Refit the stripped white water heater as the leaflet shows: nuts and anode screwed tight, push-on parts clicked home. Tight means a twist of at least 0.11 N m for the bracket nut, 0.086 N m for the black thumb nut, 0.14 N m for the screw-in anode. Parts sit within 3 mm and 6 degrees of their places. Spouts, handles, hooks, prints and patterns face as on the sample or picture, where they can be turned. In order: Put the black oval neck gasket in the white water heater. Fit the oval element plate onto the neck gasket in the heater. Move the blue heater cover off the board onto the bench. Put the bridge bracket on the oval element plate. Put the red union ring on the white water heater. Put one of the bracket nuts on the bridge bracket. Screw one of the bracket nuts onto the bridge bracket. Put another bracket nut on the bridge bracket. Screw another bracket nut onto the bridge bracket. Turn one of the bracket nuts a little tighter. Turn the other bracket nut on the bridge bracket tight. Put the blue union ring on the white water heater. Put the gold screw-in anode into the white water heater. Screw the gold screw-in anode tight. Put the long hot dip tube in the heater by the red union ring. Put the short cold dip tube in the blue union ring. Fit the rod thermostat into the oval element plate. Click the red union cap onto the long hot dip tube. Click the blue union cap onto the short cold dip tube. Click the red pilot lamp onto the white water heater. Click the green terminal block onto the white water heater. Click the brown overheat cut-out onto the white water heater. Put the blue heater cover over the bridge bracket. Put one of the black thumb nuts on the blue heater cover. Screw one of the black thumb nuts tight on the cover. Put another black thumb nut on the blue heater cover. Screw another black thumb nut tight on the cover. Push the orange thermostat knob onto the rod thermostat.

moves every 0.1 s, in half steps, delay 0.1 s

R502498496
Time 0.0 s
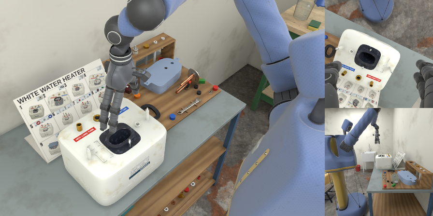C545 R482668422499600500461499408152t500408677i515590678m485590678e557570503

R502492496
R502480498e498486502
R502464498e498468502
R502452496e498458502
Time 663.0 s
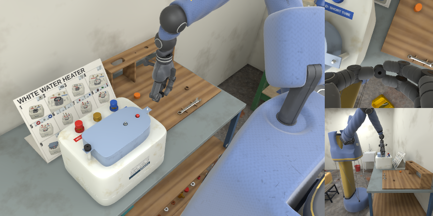C545 R513711482500600501545499590014t500480658i515517660m485517660e602588530

R449448431498474500500e444464470
R456458437498476500500
R471486456498486500500
R487514479500494500500
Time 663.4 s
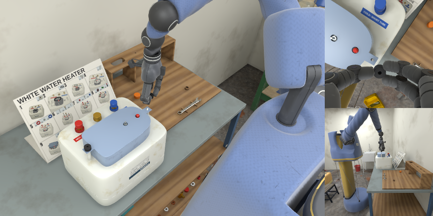C545 R502700467500600501525499597014t500480658i515517660m485517660e587578522

R498518494
hold
hold
R500496494
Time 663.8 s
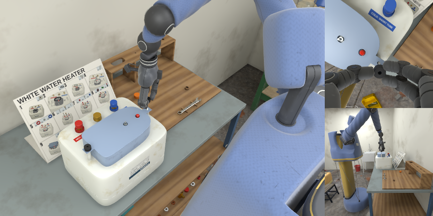C545 R501703466500600501524499597014t500480658i515517660m485517660e585580522

hold
hold
R500500498
hold
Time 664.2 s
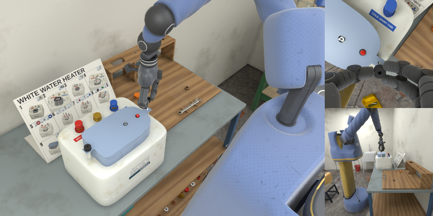C545 R501702465500600501524499597014t500480658i515517660m485517660e585580522

Rt500503500
hold
hold
R500500496
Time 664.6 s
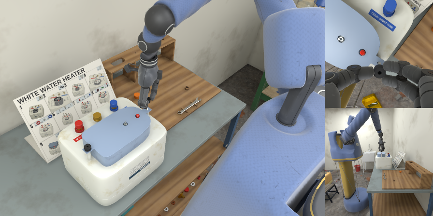C545 R501703465500600501524500597015t500480659i515517660m485517660e585580522

R502504498498500500500
R502508498
R502508498
R500508496
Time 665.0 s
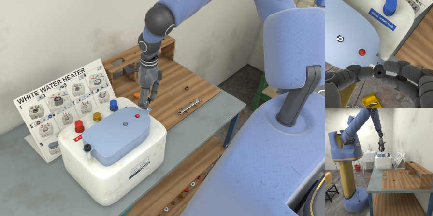C545 R501704466500600500524501597015t500480659i515517660m485517660e586581523

R500508496
R500510496
R500508498
R500508498
